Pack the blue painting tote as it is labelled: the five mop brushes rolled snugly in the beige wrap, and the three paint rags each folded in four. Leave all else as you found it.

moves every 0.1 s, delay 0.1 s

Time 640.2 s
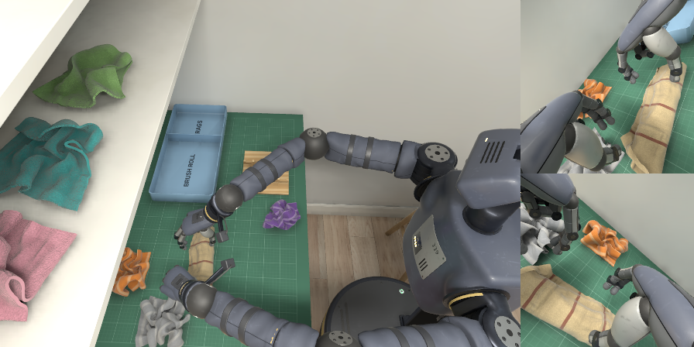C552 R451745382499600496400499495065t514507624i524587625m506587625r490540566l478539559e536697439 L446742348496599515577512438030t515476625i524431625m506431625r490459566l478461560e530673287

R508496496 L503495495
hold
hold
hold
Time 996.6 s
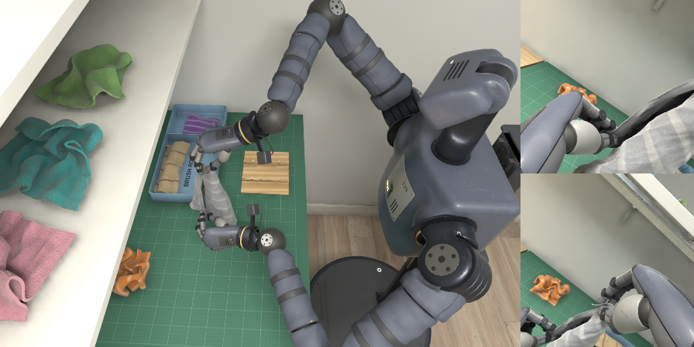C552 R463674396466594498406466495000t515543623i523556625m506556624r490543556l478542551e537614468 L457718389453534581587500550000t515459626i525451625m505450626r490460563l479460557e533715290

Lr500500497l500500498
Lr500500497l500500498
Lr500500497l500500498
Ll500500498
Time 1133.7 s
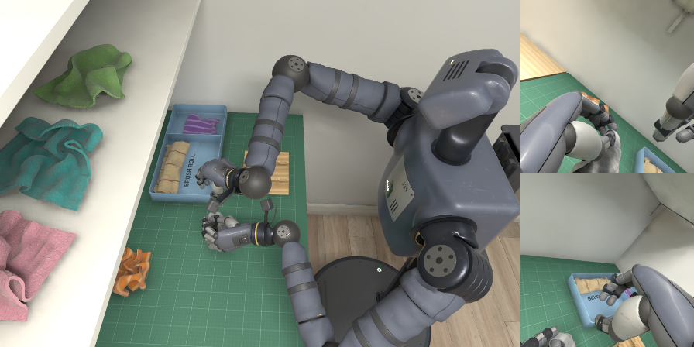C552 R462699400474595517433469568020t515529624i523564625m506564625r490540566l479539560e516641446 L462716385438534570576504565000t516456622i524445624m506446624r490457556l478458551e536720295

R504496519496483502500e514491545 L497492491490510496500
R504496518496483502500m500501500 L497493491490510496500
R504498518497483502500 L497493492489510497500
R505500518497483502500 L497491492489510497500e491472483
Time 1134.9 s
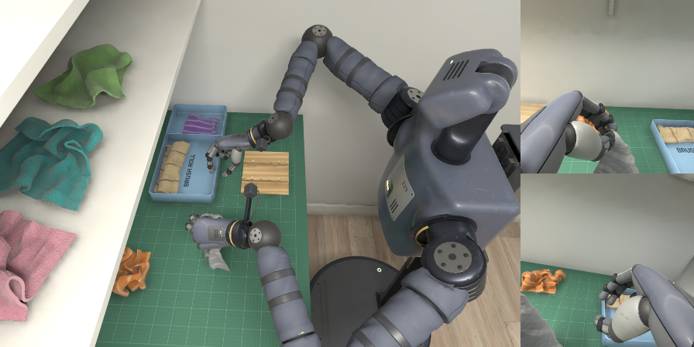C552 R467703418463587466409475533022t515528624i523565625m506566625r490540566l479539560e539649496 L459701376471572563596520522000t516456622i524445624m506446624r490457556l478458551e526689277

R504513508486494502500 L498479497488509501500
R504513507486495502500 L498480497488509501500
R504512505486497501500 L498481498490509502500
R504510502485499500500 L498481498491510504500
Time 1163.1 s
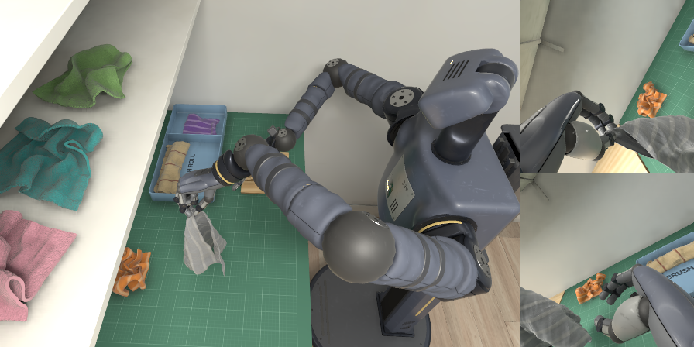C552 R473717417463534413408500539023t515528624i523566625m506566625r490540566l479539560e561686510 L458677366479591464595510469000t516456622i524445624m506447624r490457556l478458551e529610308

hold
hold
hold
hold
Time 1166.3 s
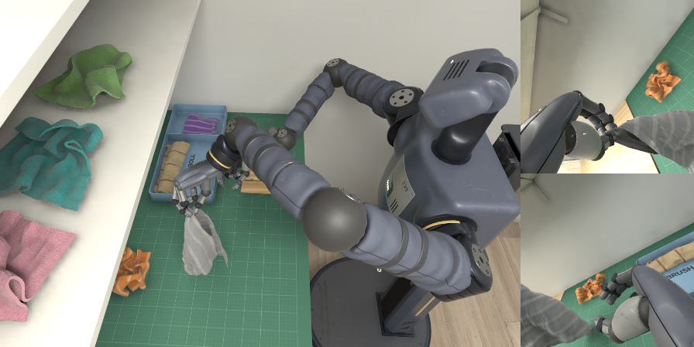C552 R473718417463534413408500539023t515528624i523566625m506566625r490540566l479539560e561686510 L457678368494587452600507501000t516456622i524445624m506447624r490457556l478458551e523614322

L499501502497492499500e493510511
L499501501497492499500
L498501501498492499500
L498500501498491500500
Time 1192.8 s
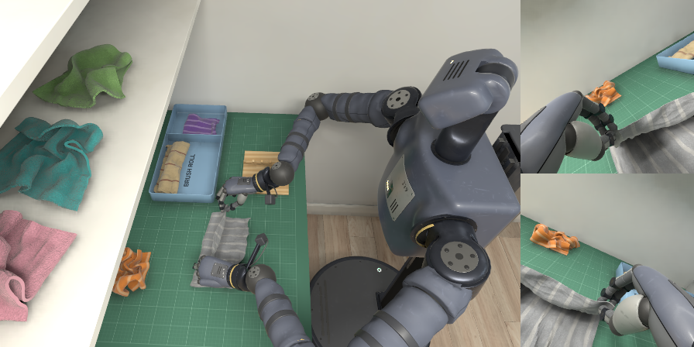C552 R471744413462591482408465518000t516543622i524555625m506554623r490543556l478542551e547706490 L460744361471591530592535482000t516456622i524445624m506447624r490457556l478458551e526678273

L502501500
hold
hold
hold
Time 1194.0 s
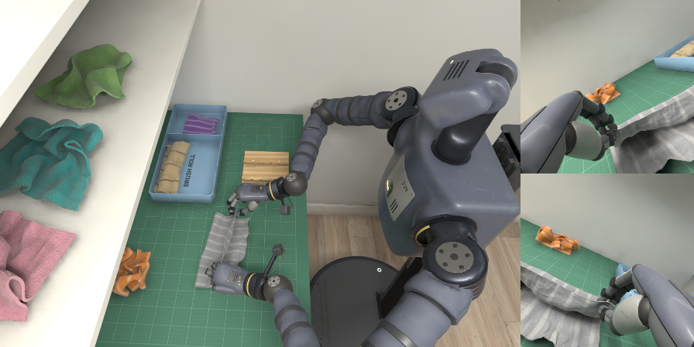C552 R477749411451586484413454517000t516543622i524555625m506554623r490543556l478542551e552712490 L467749360461586532587546483000t516456622i524445624m506447624r490457556l478458551e532688270

R507508498501500505500 L507508498501500505500
R505508499501500504500 L506508499501500505500
R505508500501500504500 L505508499501500505500
R505508499501500505500 L505508499501500504500
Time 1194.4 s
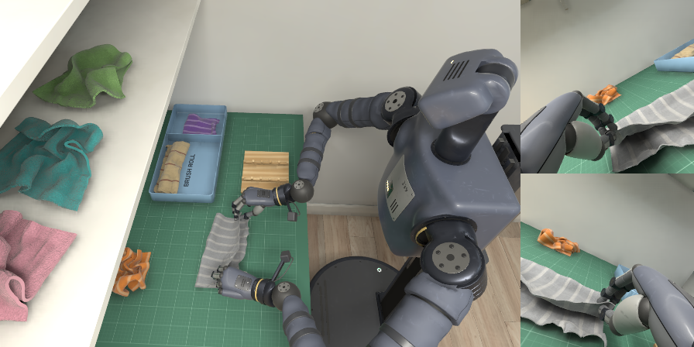C552 R480752410445582486417447516000t516543622i524555625m506554623r490543556l478542551e555715489 L470752359454582534583553484000t516456622i524445624m506447624r490457556l478458551e536693269

R505508499501500505500 L505508499501500504500
R505509499501500504500 L505508499501500504500e502506502
R505508499501500504500 L505509499501500504500
R504507499500500504500 L504508500500500504500
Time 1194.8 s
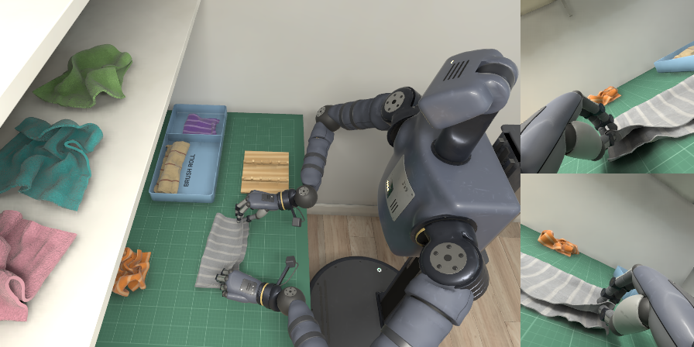C552 R482756410440579487420441515000t516543622i524555625m506554623r490543556l478542551e557718488 L472756358449579535580558485000t516456622i524445624m506447624r490457556l478458550e538697269

R503505499 L503505500500500503500
R501502500500500501500
hold
hold
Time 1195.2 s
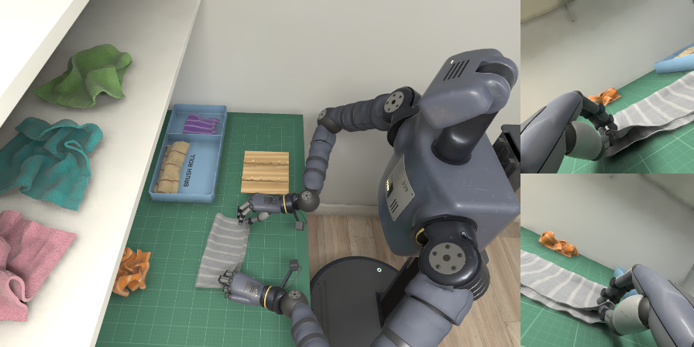C552 R483758410437576487423438515000t516543622i524555625m506554623r490543556l478542551e559719487 L473758358445576535577562485000t516456622i524445624m506447624r490457556l478458550e539699269

R503500501 L502500500
R505500501 L505500501
R506500501 L506500502
R505499501 L506500501
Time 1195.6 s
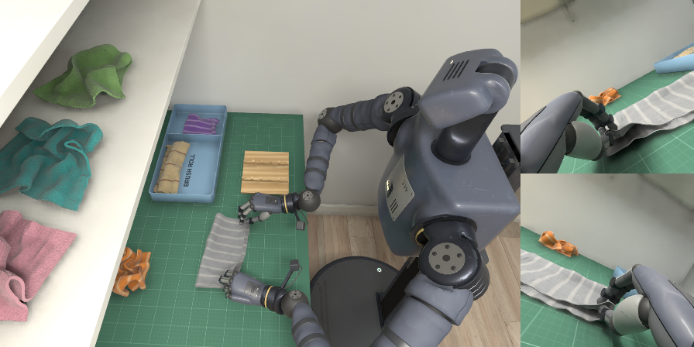C552 R484758410437576487423438515000t516543622i524555625m506554623r490543556l478542551e559719488 L474758358445576535577562485000t516456622i524445624m506447624r490457556l478458550e539699269

R503500501
L501500500
hold
hold
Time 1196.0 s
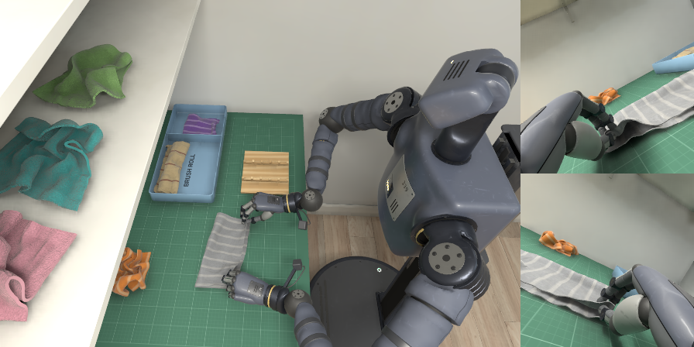C552 R486758410437576487423438515000t516543622i524555625m506554623r490543556l478542551e560720488 L476758359446576535577562485000t516456622i524445624m506447624r490457556l478458550e539700269

hold
R500498500t501507498i499495498m500497499 L499499500t500496499i499503499m500502499r500500501l500500501
R499498500 L499498500t500501500i499500500m500499500r500500503
R498498500t500503499i499497499m500499500r500499502l500499501 L499498501t499508502i500497501m500495501r500502508l501502505
Rt500494501i500503500m500505501r500499504l500499503 L499498501t499512502i500494501m500493501r500502506l501502508
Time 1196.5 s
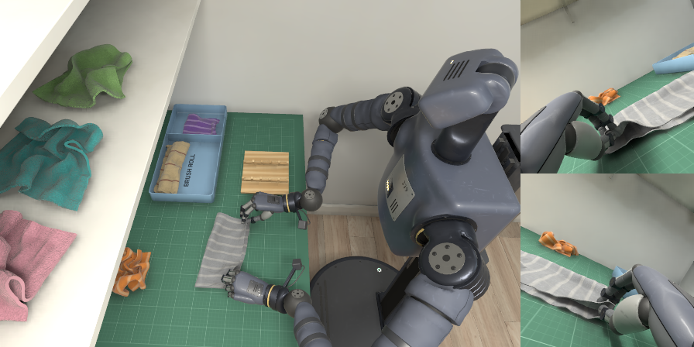C552 R485758410437576487423438515000t516544622i524555625m506554623r490543556l478542551e560719488 L475757359446576535577562485000t516456622i523444624m506446624r490458557l478458551e539699269

R499498501t499489503i500506501m501508502r500496507l501497506 L498498500t499512502i500493501m501492501r500501503l501502507
R499498501t499488503i500506501r500498508l501498507 L498498500i500495500r500500502
R499498500t499490501i500507500m500507501 Lt500505500i500496500m500496500r500500502
R499498500i500504500 L500498501l500500501
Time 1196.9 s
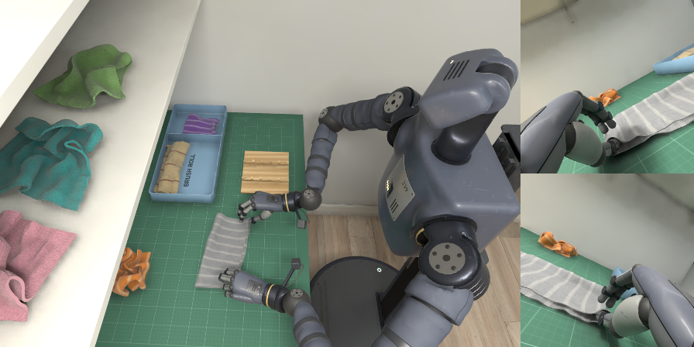C552 R485757411437576487423438515013t515533625i524561626m507561625r490540564l479539558e560719488 L475757359446576535577562485016t515469624i523438625m507438625r490459563l479461559e539699269

R503498499t500497500 L503498500r500500502
R508499499i500502500m500501500r500500501 L508499498m500499500
R511500499i500501500e501500501 L511499498
R511499498 L511499498
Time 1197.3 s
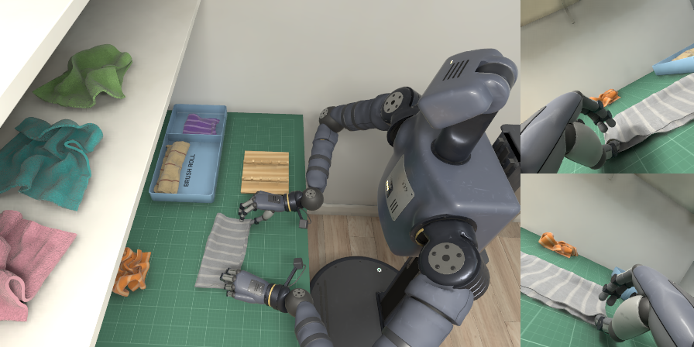C552 R487756410437576487423438515020t515529624i524564625m506565625r490540566l479539559e560719489 L477756359446576535577562485019t515470624i524436625m506436625r490459565l478461560e540699268

R510499498 L510500498
R510500498m500501500 L509500498t500501500i500499500m500499500
R510499498 L510499498
R509498498t500498500i500502500m500502500 L510498498e502496496
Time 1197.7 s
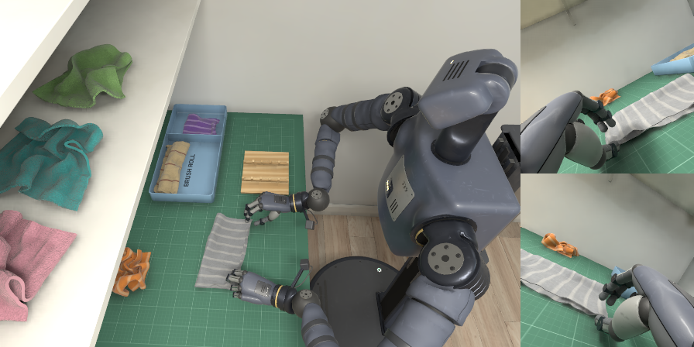C552 R491756409437576487423438515021t515529625i524565625m506565625r490540566l479539559e561720489 L481756358446576535577562485020t515471624i524435625m506435625r490459565l478461560e542699267

R507494498500497497500 L509495497500502498500
R503489498501494494500t500497500i500503500m500503500 L506490496499504497500t500501500i500499500m500499500
R498483497501492492500m500502500 L503485495498506495500
R495479496501489491500t501497500i500503500m500503500 L501482494498508494500
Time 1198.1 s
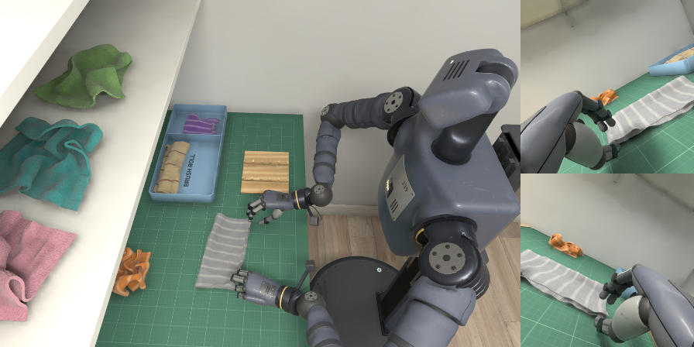C552 R494753408442580484419443510026t514527625i524567625m506567625r490540566l479539559e562718491 L484753356449578536578559481022t515472624i524434625m506434625r490459565l478461560e543696264

R492480495502487491500 L498482492498509494500
R490484495503486491500t500496500i500503500m500503500e484471512 L497485490498509494500
R489489495505485493500e484472510 L495488489498509495500
R489493495506483495500t500497500i500503500m500503500e487475508 L494491489497509496500
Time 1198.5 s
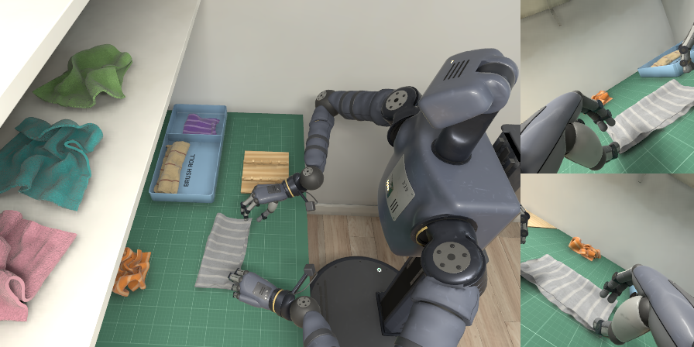C552 R490745406457587478412454491032t515523625i524570625m506570625r490540566l479539559e556708496 L484746353461583539580551469023t515472624i524434625m506434625r490459565l478461560e546686258

R489496494506483496500t500498500e487477506 L493493488497509496500
R488497494506483496500t500497500i500503500m500503500 L492493487497509496500
R487497494507483496500 L492494486497509496500
R487497494507483496500t500497500i500503500m500503500 L492494487497509496500
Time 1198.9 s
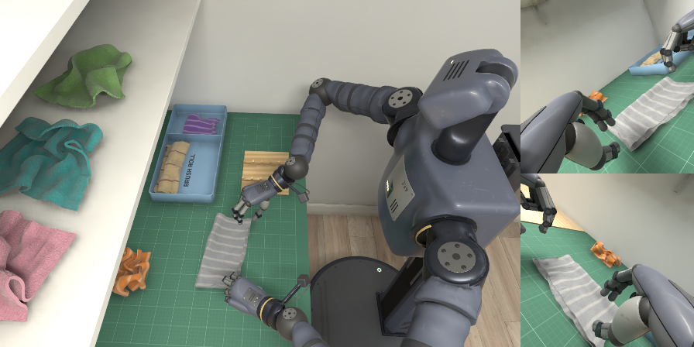C552 R486744403468592477415462465038t515520625i524573625m506573625r490540566l479539559e550697499 L481743347472587540578545456023t515472624i524434625m506434625r490459565l478461560e548678255

R488497493506483496500 L492495487496509496500
R488497493506484496500t500497500i500503500m500503500 L492494487496509497500
R487497494507484496500 L492494487497509497500
R488498493507483496500t500497500i500503500m500503500e474458486 L492494487497509496500
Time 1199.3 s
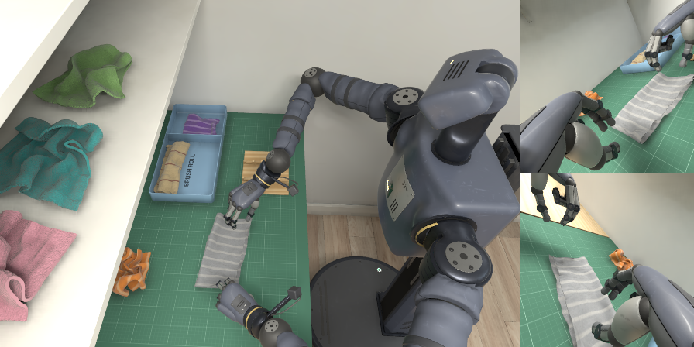C552 R481743400479596480425471441044t515518625i524576625m506577625r490540566l479539559e542686497 L478741342482590539573539444023t515472624i524434625m506434625r490459565l478461560e547669254

R488498492506483496500t500497500 L492494486497509496500
R488498493506483496500t500497500i500503500m500503500 L492494487497509496500
R491498494505486496500t500497500 L494496489497507496500
R490497497505491498500i500502500e482459471 L495497492497506497500
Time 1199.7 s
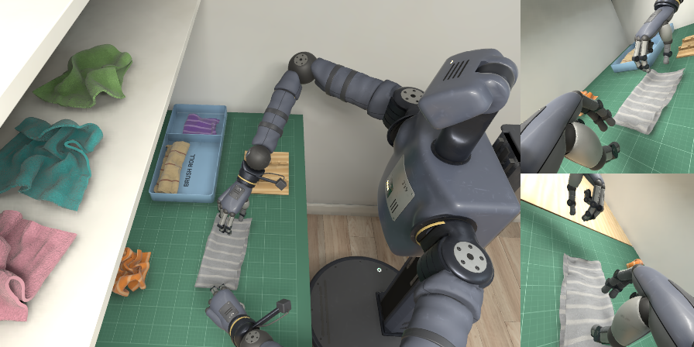C552 R476742397489598485441481421050t514514625i524579625m506580625r490540566l479539559e530666488 L475738336492593536567532433023t515472624i524434625m506434625r490459565l478461560e544661256

R490498498505493499500e493495489 L496497493498505498500
R491498497505490498500t501498500i500502500m500502500e499523501 L495496493498506498500
R492499496505485496500e497526497 L493495490497507497500e496498503
R493498495504486496500e494517491 L493495491497507497500e496500503
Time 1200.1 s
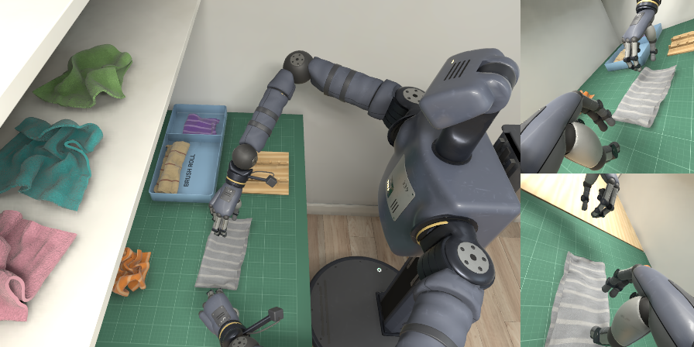C552 R472741396494599491452489413054t515512625i524581625m506581625r490540566l479539559e525661482 L473737332499594534562527426023t515472624i524434625m506434625r490459565l478461560e541657258

R497498495502492498500e497508495 L497498494
R500499498
hold
hold
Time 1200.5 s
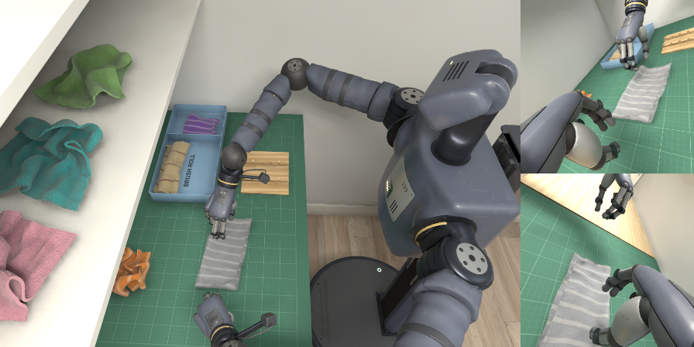C552 R471741395498600493461493408055t515512625i524582625m506582625r490540566l479539559e524665480 L472736330502595532559524423023t515472624i524434625m506434625r490459565l478461560e541657259

hold
hold
L500501500
L500501500
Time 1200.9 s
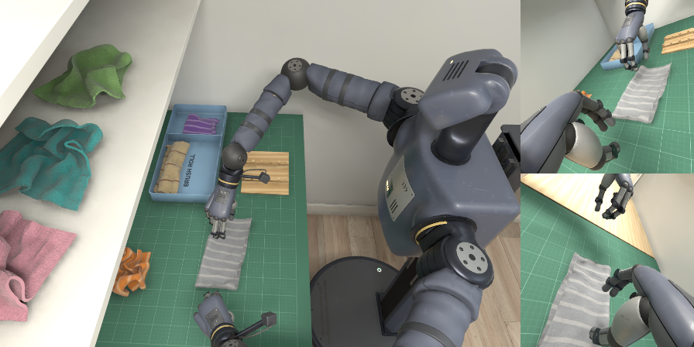C552 R471741395497600493461493408055t515512625i524582625m506582625r490540566l479539559e524665480 L472736330502595532559524423023t515472624i524434625m506434625r490459565l478461560e541657258

hold
hold
R494506496501497500500
R488512492502494500500t500501500
R486515489502493499500i500499500m500499500
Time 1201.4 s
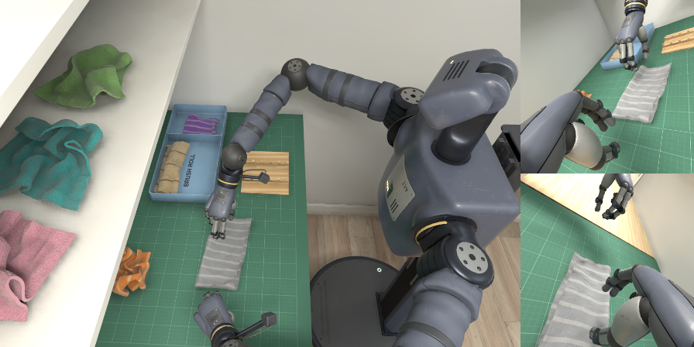C552 R470742395497600494463493407055t515512625i524582625m506582625r490540566l479539559e523667479 L472736330502595532559524423023t515472624i524434625m506434625r490459565l478461560e540657259

R485514490502493499500i500499500m500499500
R486514491502492500500t500506500i500497500m500497500r500500499
R487514491502492500500t500502500i500498500m500498500r499500500
R487514490502493500500t500507499i500496500m500496499r500500499
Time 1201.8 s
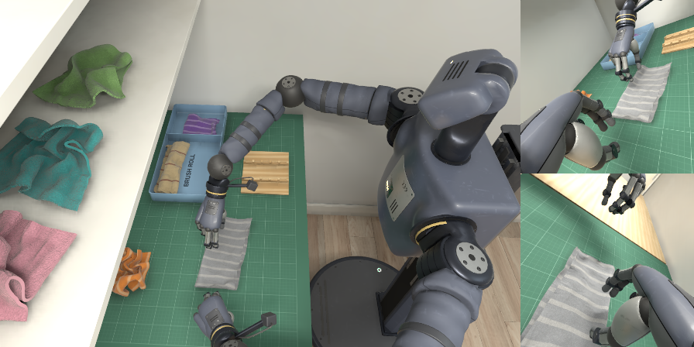C552 R463748390499600497473497404053t515513625i524581625m506581625r490540566l479539559e520675470 L472736330502595532559524423023t515472624i524434625m506434625r490459565l478461560e540657259

R487513490502493500500t500499500i500499500m500499500r500500501
R490512493502495500500
R495510496501498500500i500501500
R498508499500499500500i500501500m500501500
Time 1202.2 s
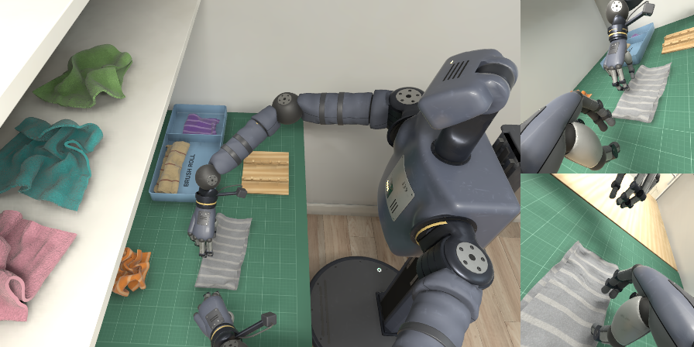C552 R458754387500600500483500401047t515516624i524578625m506579625r490540566l479539559e517682459 L472736330502595532559524423023t515472624i524434625m506434625r490459565l478461560e540657259

R499507501
R500505500
hold
hold
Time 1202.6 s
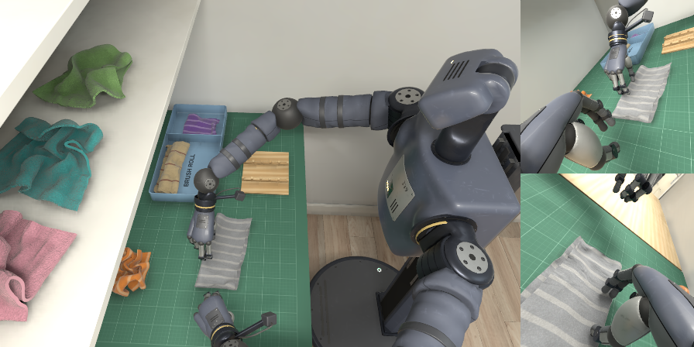C552 R458757387500600500484500401050t515515625i524579625m506580625r490540566l479539559e517684457 L472736330502595532559524423023t515472624i524434625m506434625r490459565l478461560e540657259

hold
hold
hold
R500499500
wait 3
